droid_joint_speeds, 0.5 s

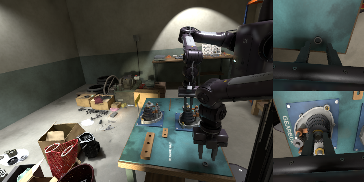R joints 104 5 -110 106 -68 8 100, 364 35 117, 1 0 -100, 100 1 1, 19. L joints 101 80 -126 127 -68 -14 44, 315 316 48, 1 0 -100, -100 0 -1, 35. Torso joints 762. Base. Camera 439 776 508, 27 -90 -35, -96 -25 -10

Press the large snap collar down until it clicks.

[0.10, 0.03, 0.05, 0.07, -0.03, 0.08, 0.04, 0.83, 0.01, 0.01, 0.00, 0.02, -0.01, -0.01, 0.01, 0.68, -0.001, 0.000, 0.000, 0.000]
